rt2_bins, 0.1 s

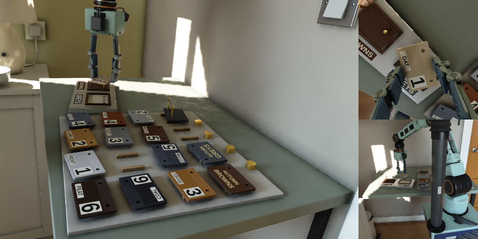R 465 277 92, 0 0 -100, 70 -71 0, 55. Base. Camera 195 -588 319, 50 78 -37, 86 -50 11

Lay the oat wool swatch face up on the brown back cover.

0 130 147 128 129 128 154 164 128 128 128
